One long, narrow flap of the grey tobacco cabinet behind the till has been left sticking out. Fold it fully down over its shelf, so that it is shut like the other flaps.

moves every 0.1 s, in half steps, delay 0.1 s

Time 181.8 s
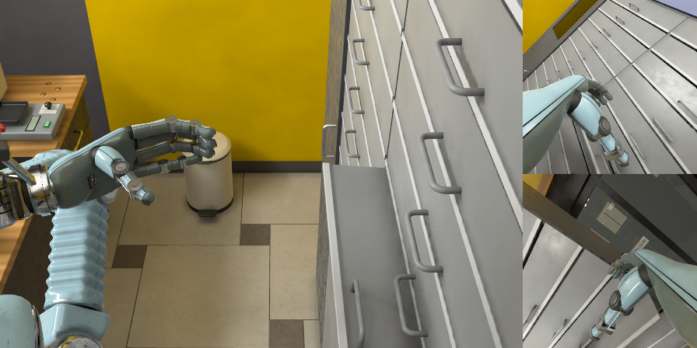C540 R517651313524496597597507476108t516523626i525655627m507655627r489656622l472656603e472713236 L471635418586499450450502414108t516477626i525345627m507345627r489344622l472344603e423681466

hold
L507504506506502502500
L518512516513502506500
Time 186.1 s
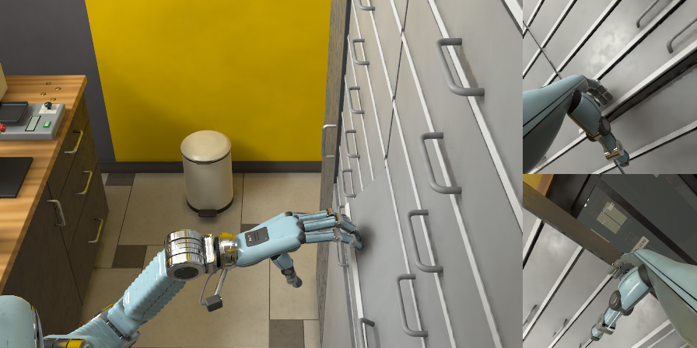C540 R517651313524496597597507476108t516523626i525655627m507655627r489656622l472656603e472713236 L527720453565576510425565489108t516477626i525344627m507344627r489344622l472344603e423769450

L548524499500500492500
L535512500i500502501
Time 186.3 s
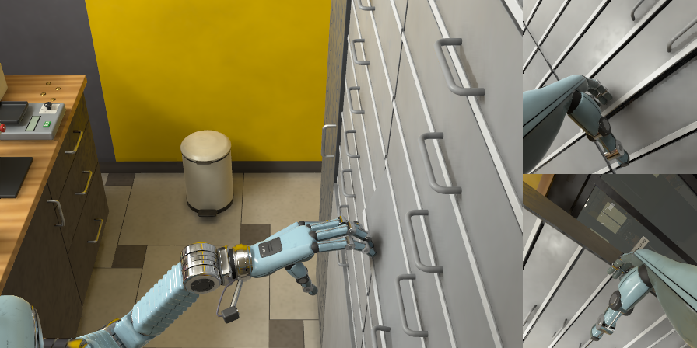C540 R517651313524496597597507476108t516523626i525655627m507655627r489656622l472656603e472713236 L533724453568573510428569489108t516477626i525344627m506345627r489344622l472344603e426773446

L523506498501500498500
L513502499
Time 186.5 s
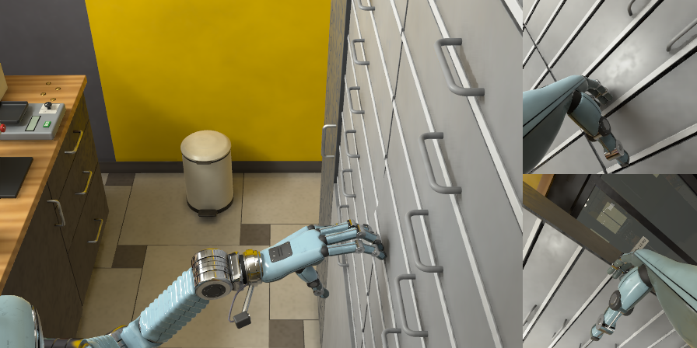C540 R517651313524496597597507476108t516523626i525655627m507655627r489656622l472656603e472713236 L537725453570571510430570489108t516477626i525345628m507345627r489344622l472344603e428774444

hold
Li500499500
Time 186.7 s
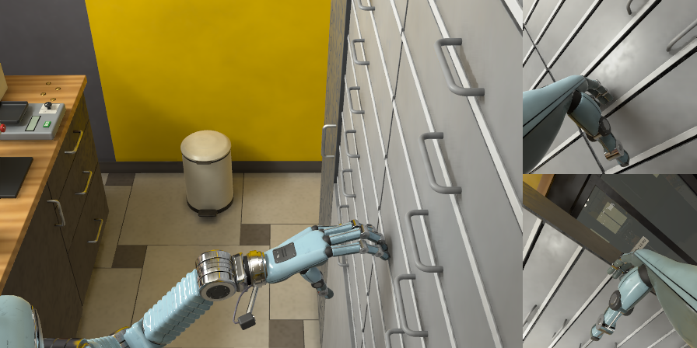C540 R517651313524496597597507476108t516523626i525655627m507655627r489656622l472656603e472713236 L538725453570570510431571489108t516477626i524347628m507345627r489344622l472344603e429775444

hold
L500502500i501498499
L483500501501502504500
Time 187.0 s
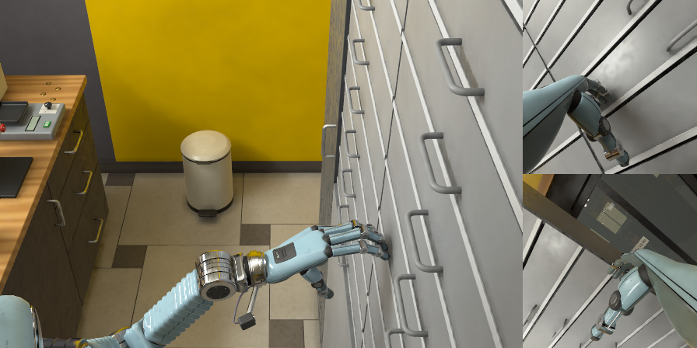C540 R517651313524496597597507476108t516523626i525655627m507655627r489656622l472656603e472713236 L538725453570570510431571489108t516477626i524347628m507345627r489344622l472344603e429775443

L462496503500502508500i501498499
L437486509499502510500
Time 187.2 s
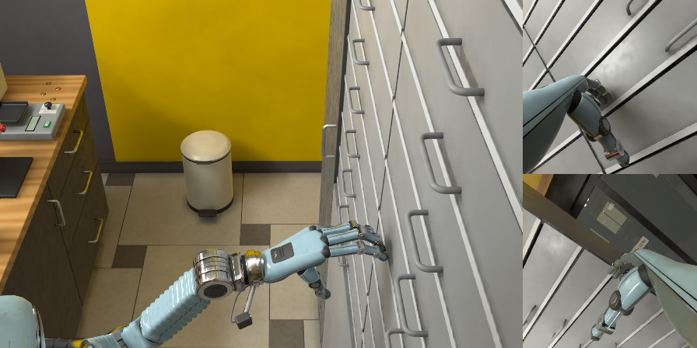C540 R518651313524496597597507476108t516523626i525655627m507655627r489656622l472656603e472713236 L536725453569572510429570490108t516477626i525345627m507345627r489344622l472344603e427774444

L420480510499504512500
L417476514499506512500
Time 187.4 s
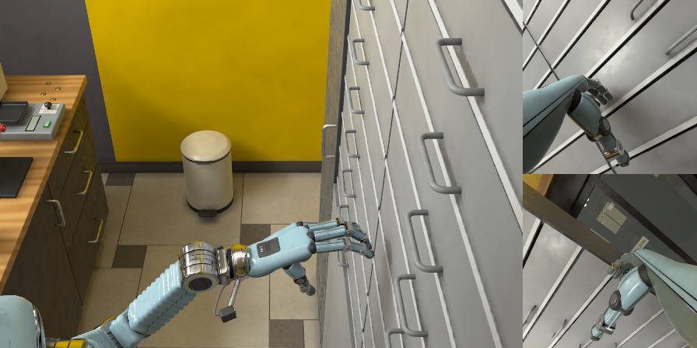C540 R518651313524496597597507476108t516523626i525655627m507655627r489656622l472656603e472713236 L528724454566574509426567490108t516477626i525344627m507345627r489344622l472344603e422772447

L422474517499504512500
L440478514497504510500
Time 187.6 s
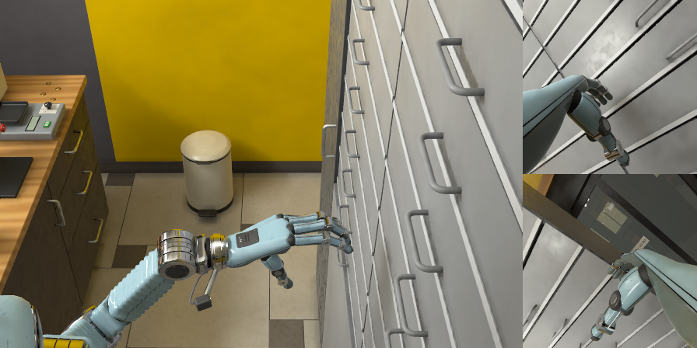C540 R517651313524496597597507477108t516523626i525655627m507655627r489656622l472656603e472713236 L521722455564576508424564491108t516477626i525344627m506345627r489344622l472344603e414768451

L460484509498502508500i500501500
L479490507
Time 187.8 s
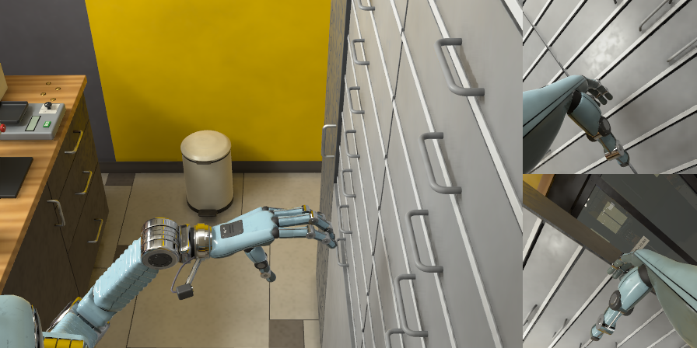C540 R517651313524496597597507477108t516523626i525655627m507655627r489656622l472656603e472713236 L513719457561579506421561492108t516477626i525344627m507345627r489344622l472344603e408764453

hold
hold
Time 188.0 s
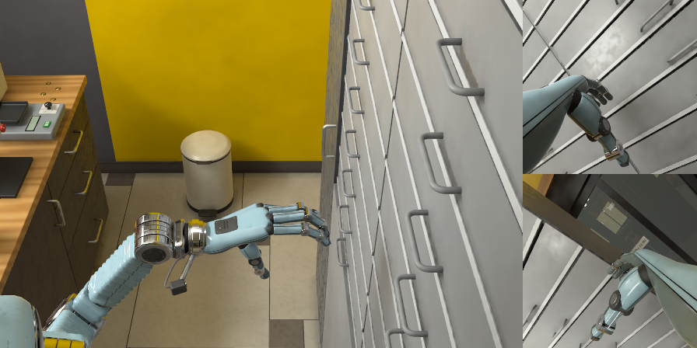C540 R517651313524496597597507476108t516523626i525655627m507655627r489656622l472656603e472713236 L511718458560580506421560492108t516477626i525345627m506345627r489344622l472344603e406762454

hold
hold
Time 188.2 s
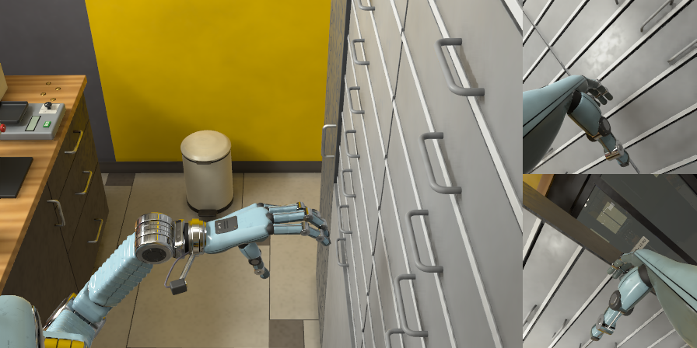C540 R518651313524496597597507476108t516523626i525655627m507655627r489656622l472656603e472713236 L511718458560580506420560492108t516477626i525345627m507345627r489344622l472344603e406762454

hold
hold
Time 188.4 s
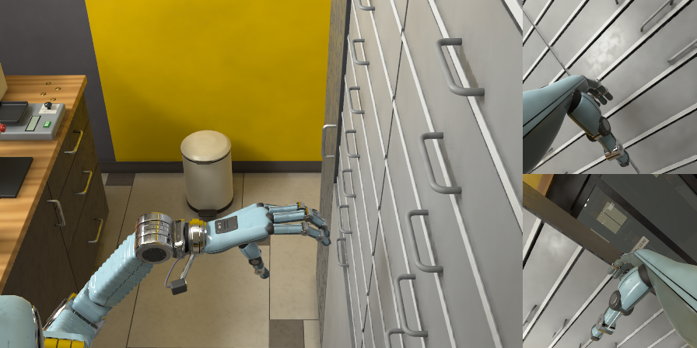C540 R517651313524496597597507476108t516523626i525655627m507655627r489656622l472656603e472713236 L511718458560580506420560492108t516477626i525345627m507345627r489344622l472344603e406762454

hold
hold
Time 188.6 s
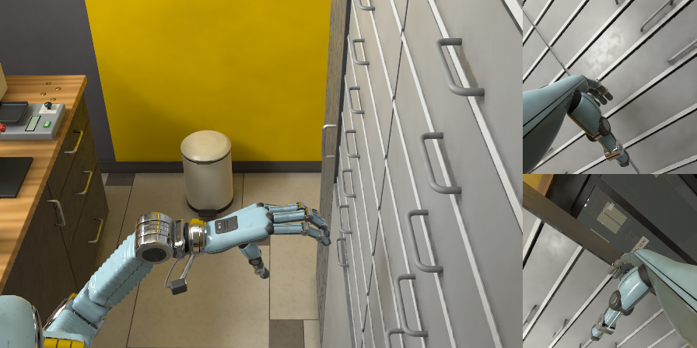C540 R517651313524496597597507476108t516523626i525655627m507655627r489656622l472656603e472713236 L511718457560580506420560492108t516477626i525345627m507345627r489344622l472344603e406762454

hold
hold
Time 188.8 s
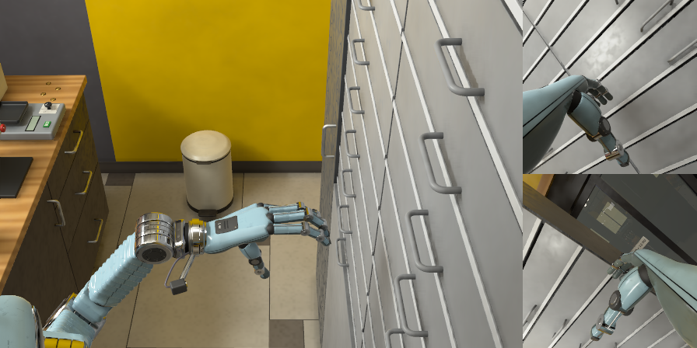C540 R517651313524496597597507476108t516523626i525655627m507655627r489656622l472656603e472713236 L511718458560580506420560492108t516477626i525345627m507345627r489344622l472344603e406762454

done
